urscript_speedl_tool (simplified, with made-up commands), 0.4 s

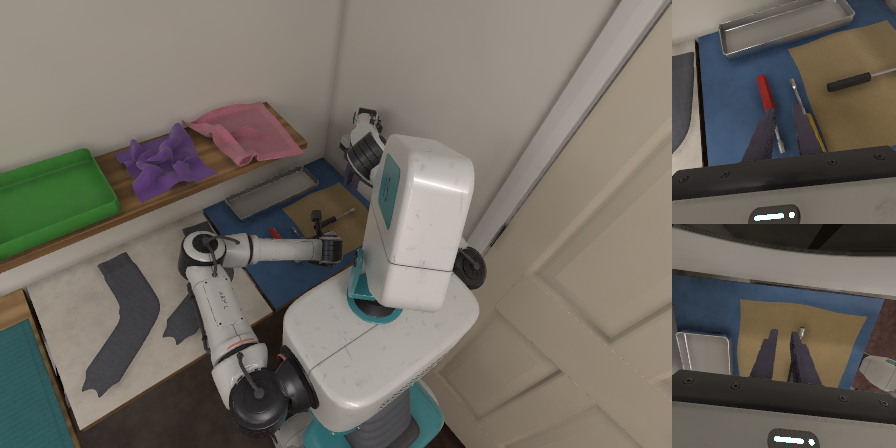R 163 923 927, -1 100 -1, 59 0 -81, 21. L 0 965 700, -31 75 59, 89 0 46, 28. Base. Camera 1020, 9 77 63, 99 -12 0

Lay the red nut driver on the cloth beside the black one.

right: speedl(in_tool([0.000, 0.000, 0.000, 0.00, 0.00, 0.00]), a=5)
right: rq_move(214)
left: speedl(in_tool([-0.009, -0.034, -0.011, 0.23, 0.02, -0.28]), a=5)
left: rq_move(200)
set_base([0.000, 0.000, 0.000])
